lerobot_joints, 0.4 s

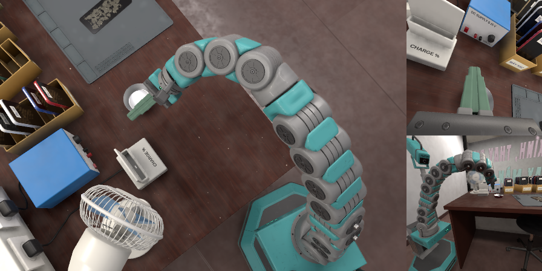R joints -18 10 4 13 42 29 77, 580 363 831, -2 77 -63, 88 31 35, 0. Torso joints 199. Camera 295 320 1694, 18 -10 -98, -44 -90 1
{"j1.pos": -17.7, "j2.pos": 9.7, "j3.pos": 3.9, "j4.pos": 13.0, "j5.pos": 42.5, "j6.pos": 28.9, "j7.pos": 77.1, "grip.pos": 0, "t1.pos": 198.5}

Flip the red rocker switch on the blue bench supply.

{"j1.pos": -21.9, "j2.pos": 11.6, "j3.pos": 3.0, "j4.pos": 11.6, "j5.pos": 44.9, "j6.pos": 28.5, "j7.pos": 73.4, "grip.pos": 0, "t1.pos": 198.5}
